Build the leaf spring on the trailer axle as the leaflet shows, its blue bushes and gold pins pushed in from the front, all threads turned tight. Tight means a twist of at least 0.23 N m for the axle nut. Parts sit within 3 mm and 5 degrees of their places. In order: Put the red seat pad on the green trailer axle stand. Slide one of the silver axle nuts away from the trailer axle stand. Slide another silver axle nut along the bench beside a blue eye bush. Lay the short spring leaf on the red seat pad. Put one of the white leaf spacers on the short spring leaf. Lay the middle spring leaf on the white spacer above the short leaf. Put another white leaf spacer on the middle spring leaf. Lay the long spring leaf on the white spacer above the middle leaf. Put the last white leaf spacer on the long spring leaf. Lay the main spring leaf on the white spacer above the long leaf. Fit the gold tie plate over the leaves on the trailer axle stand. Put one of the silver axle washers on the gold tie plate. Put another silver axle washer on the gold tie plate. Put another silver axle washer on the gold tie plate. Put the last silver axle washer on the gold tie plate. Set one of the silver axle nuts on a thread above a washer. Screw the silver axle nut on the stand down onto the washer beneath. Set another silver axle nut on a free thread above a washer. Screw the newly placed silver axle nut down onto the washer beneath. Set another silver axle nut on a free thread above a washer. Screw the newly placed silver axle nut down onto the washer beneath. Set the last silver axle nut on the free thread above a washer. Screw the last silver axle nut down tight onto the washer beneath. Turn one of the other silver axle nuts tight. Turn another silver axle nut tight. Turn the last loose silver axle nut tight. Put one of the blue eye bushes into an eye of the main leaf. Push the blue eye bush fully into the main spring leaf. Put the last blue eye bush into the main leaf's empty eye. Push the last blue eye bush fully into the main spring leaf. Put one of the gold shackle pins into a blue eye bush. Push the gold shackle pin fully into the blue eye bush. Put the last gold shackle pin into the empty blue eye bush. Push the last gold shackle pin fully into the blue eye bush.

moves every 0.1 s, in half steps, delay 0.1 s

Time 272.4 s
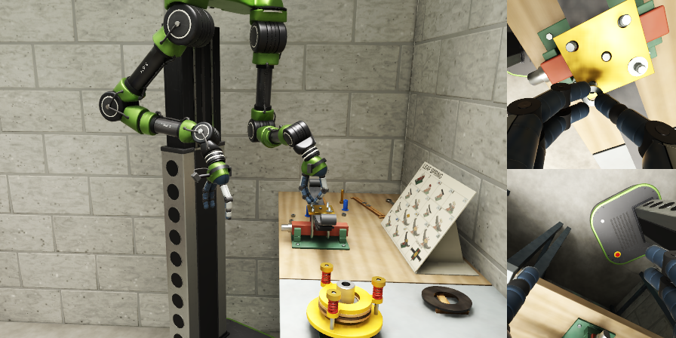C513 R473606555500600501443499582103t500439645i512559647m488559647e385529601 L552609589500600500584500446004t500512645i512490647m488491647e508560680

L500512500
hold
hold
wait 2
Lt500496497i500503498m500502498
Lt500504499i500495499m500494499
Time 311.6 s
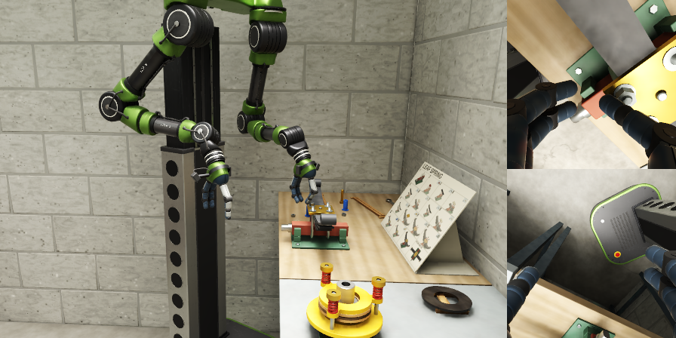C513 R472605556500600501443499582103t500439645i512559647m488559647e385529601 L547614608500600499567499426020t500515644i512478646m488479647e497553698

L533502496t500508502
L530502488t500511503
L520502482t500513503
L512502477t500514504
L500500476t500512503
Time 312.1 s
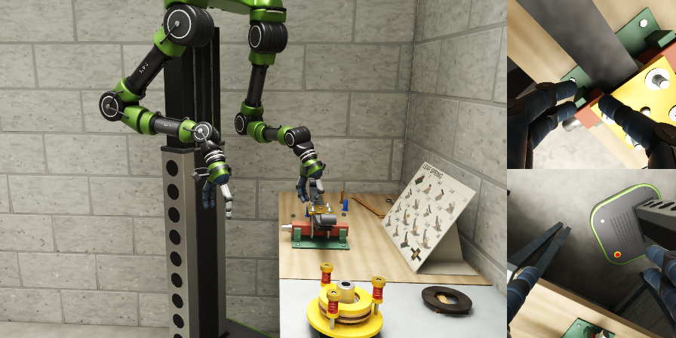C513 R473605556500600501443499582103t500439645i512559647m488559647e386529601 L553614609500600499567500426022t500517644i512478646m488479647e495554694

L488502479t500508502
L487500482t500503501
L497500484t500501500
L507500486t500499500
Lt500497499
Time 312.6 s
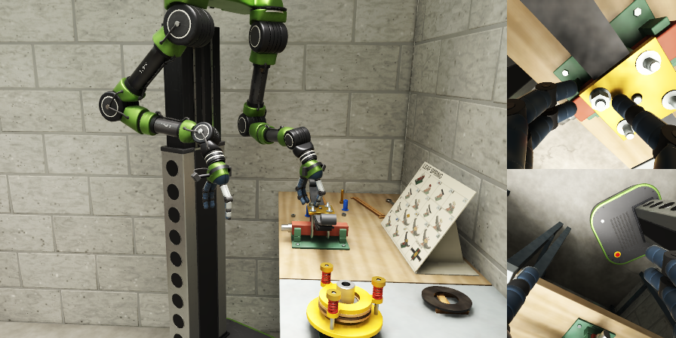C513 R473606555500600501443499582103t500439645i512559647m488559647e385529601 L552614604500600499567499426033t500529647i512478646m488479647e498556693

Lt500497499
Lt500496499
Lt500496499
hold
L498500501
L486500504
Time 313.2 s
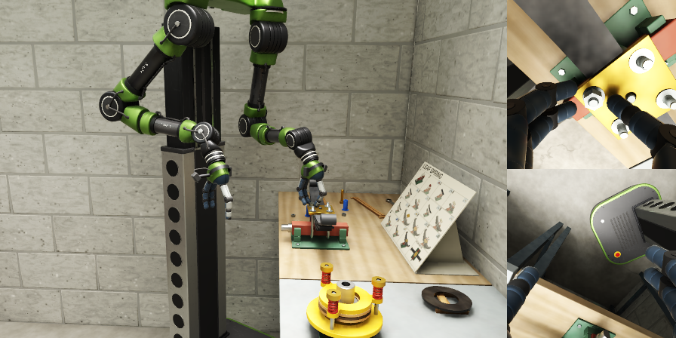C513 R473606555500600501443499582103t500439645i512559647m488559647e385529601 L553614603500600499567500426028t500523645i512478646m488479647e499556691

L474500505
L467500509
L466500511t500499500
L472502515t500497500
L480502518
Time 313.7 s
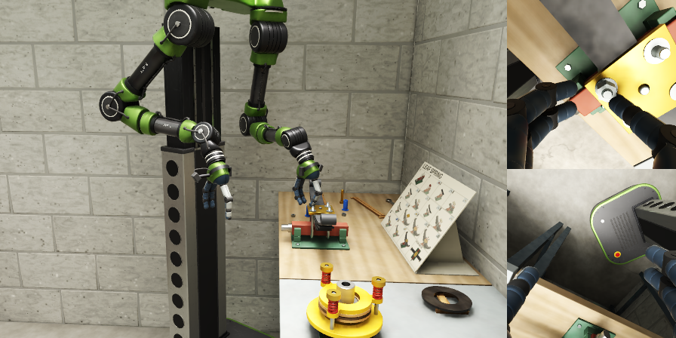C513 R473606555500600501443499582103t500439645i512559647m488559647e385529601 L548614603500600499567499426030t500526646i512478646m488479647e500555695

L489502520t500495499
L497500521t500495499
L499500516t500495499
L497500512
hold
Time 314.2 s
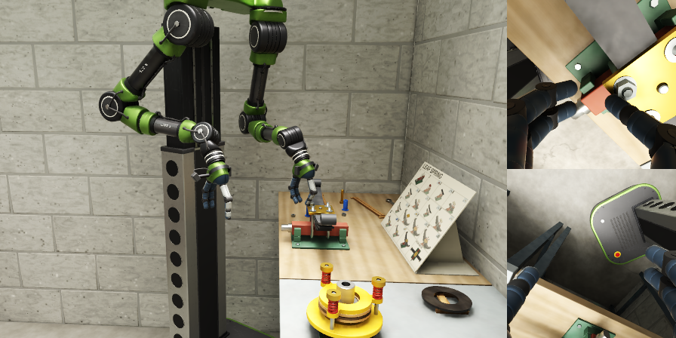C513 R473606555500600501443499582103t500439645i512559647m488559647e385529601 L545614606500600499567499426026t500521645i512478646m488479647e499553699

Lt500501500
Lt500502500
hold
Lt500503500
Lt500503501
L502492499
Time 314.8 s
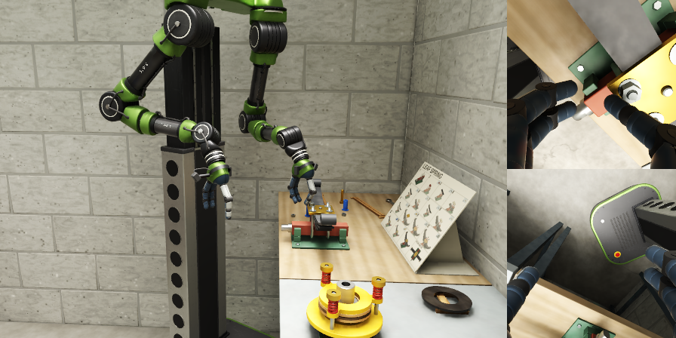C513 R473606555500600501443499582103t500439645i512559647m488559647e386529601 L545614607500600499567499426026t500521645i512478646m488479647e499553699

L502476499501498502500
L507458497497488508500
L515444495491472519500
L525448493485450533500
L537462490480430547500t500499500
